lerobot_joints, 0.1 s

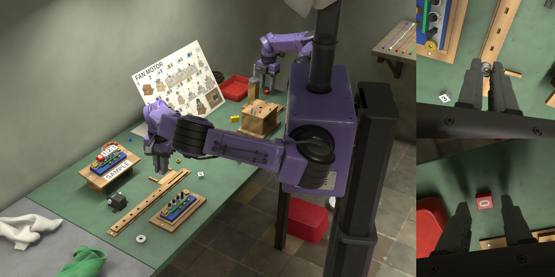R joints 92 102 61 54 83 81 44, 212 -797 860, 0 0 -100, -88 48 0, 40. L joints 104 5 62 77 -47 -80 -20, 519 -26 933, 2 -1 -100, 95 -30 2, 14. Torso joints 784. Base. Camera 159 1236 1916, 13 -82 -55, -99 -15 -1
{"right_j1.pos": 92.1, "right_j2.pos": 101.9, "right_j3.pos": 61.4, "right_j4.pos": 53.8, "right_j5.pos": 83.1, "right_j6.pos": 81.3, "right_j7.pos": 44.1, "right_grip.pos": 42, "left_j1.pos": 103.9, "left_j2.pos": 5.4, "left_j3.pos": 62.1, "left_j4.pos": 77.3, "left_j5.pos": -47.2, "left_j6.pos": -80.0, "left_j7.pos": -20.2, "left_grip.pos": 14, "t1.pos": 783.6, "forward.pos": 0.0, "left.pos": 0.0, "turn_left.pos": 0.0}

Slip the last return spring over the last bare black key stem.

{"right_j1.pos": 92.1, "right_j2.pos": 101.8, "right_j3.pos": 61.3, "right_j4.pos": 53.6, "right_j5.pos": 83.2, "right_j6.pos": 81.3, "right_j7.pos": 44.1, "right_grip.pos": 42, "left_j1.pos": 107.7, "left_j2.pos": 13.1, "left_j3.pos": 62.2, "left_j4.pos": 92.5, "left_j5.pos": -49.6, "left_j6.pos": -79.0, "left_j7.pos": -18.9, "left_grip.pos": 0, "t1.pos": 783.1, "forward.pos": -0.1, "left.pos": 0.0, "turn_left.pos": 0.0}
